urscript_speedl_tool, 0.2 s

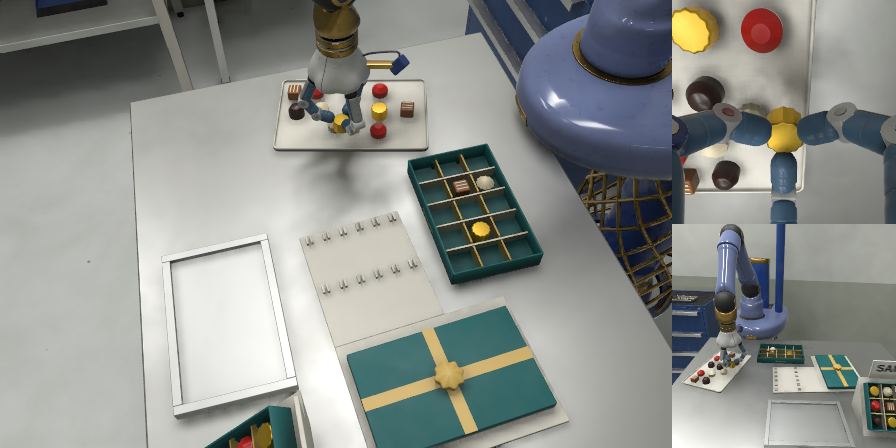R -31 705 703, -1 100 0, -55 0 -83, 20, tips 0 -18 133, 16 9 133, -16 9 133. Camera 1657, -5 82 58, 100 6 0

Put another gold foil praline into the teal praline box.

speedl(in_tool([0.216, -0.061, 0.000, 0.00, 0.00, -0.04]), a=5)
rq_move(245)
set_thumb([0.000, 0.005, -0.003])
set_index([-0.005, -0.003, -0.003])
set_middle([0.007, -0.005, -0.005])
